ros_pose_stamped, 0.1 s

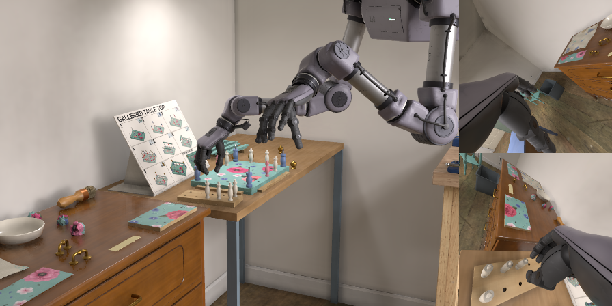R 525 -276 107, 0 -1 -100, 97 26 0, 24, tips 14 27 124, 22 66 125, 5 66 125, -11 40 66, -27 38 59. L 466 288 316, 12 34 -93, -88 -40 -26, 96, tips 15 12 123, 26 -105 124, 5 -106 125, -16 -106 122, -40 -102 103. Base. Camera 866 1571 604, -21 -95 -23, -98 22 -1
right_pose: {position: {x: 0.5248, y: -0.2760, z: 0.1074}, orientation: {x: 0.608, y: 0.794, z: -0.002, w: 0.003}}
right_gripper: {position: 0.0240}
right_thumb: {thumb_x: 0.0144, thumb_y: 0.0273, thumb_z: 0.1239}
right_index: {index_x: 0.0222, index_y: 0.0662, index_z: 0.1253}
right_middle: {middle_x: 0.0050, middle_y: 0.0664, middle_z: 0.1254}
right_ring: {ring_x: -0.0113, ring_y: 0.0399, ring_z: 0.0662}
right_little: {little_x: -0.0270, little_y: 0.0376, little_z: 0.0594}
left_pose: {position: {x: 0.4656, y: 0.2878, z: 0.3156}, orientation: {x: -0.837, y: 0.517, z: 0.038, w: 0.178}}
left_gripper: {position: 0.0960}
left_thumb: {thumb_x: 0.0150, thumb_y: 0.0120, thumb_z: 0.1231}
left_index: {index_x: 0.0259, index_y: -0.1054, index_z: 0.1244}
left_middle: {middle_x: 0.0050, middle_y: -0.1062, middle_z: 0.1253}
left_ring: {ring_x: -0.0161, ring_y: -0.1063, ring_z: 0.1217}
left_little: {little_x: -0.0397, little_y: -0.1020, little_z: 0.1032}
base: {forward: 0.0000, left: 0.0000, turn_left: 0.000}

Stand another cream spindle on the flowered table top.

right_pose: {position: {x: 0.5399, y: -0.2641, z: 0.0997}, orientation: {x: 0.579, y: 0.816, z: 0.000, w: 0.000}}
right_gripper: {position: 0.0244}
right_thumb: {thumb_x: 0.0144, thumb_y: 0.0271, thumb_z: 0.1239}
right_index: {index_x: 0.0227, index_y: 0.0664, index_z: 0.1253}
right_middle: {middle_x: 0.0050, middle_y: 0.0660, middle_z: 0.1254}
right_ring: {ring_x: -0.0114, ring_y: 0.0399, ring_z: 0.0659}
right_little: {little_x: -0.0273, little_y: 0.0378, little_z: 0.0592}
left_pose: {position: {x: 0.4655, y: 0.2879, z: 0.3156}, orientation: {x: -0.837, y: 0.517, z: 0.038, w: 0.177}}
